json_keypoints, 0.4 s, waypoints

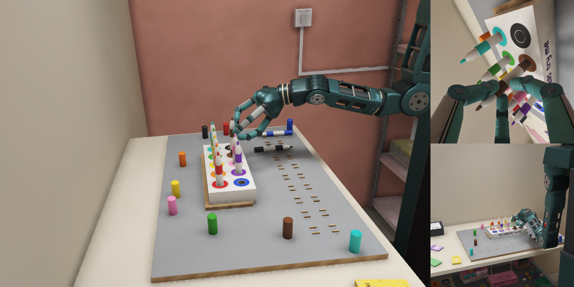R 571 -176 131, 83 -3 -56, -24 88 -40, 19, tips 0 -14 152, 19 11 152, -15 9 154. Camera 947 638 498, -32 -85 -41, -93 38 -6
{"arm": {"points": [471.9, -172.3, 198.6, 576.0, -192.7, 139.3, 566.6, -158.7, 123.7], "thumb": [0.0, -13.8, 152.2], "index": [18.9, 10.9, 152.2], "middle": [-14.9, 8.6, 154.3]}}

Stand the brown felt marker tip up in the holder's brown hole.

{"arm": {"points": [471.8, -172.4, 174.9, 576.2, -194.0, 116.0, 566.3, -157.7, 99.4], "thumb": [0.0, -15.7, 152.4], "index": [20.4, 11.9, 152.2], "middle": [-16.5, 9.5, 154.5]}}
